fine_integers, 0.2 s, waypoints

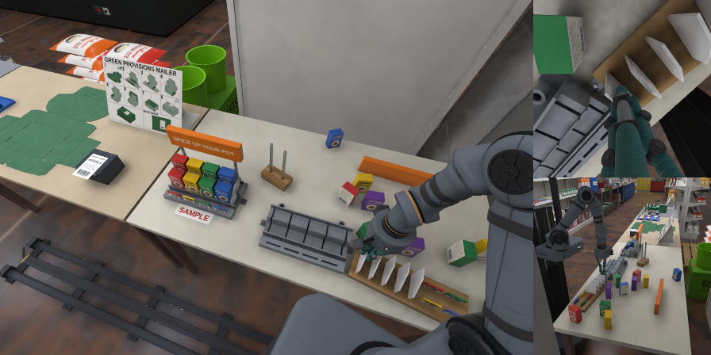R 377 71 80, 0 0 -100, 7 -100 0, 9. Base. Camera 2 207 817, 50 31 -81, 52 -85 0
37665,7085,8045,-31378,-1154,5,890,0,0,0

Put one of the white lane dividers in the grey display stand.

37698,7222,9845,-31356,-1170,-3,702,-8,28,-3
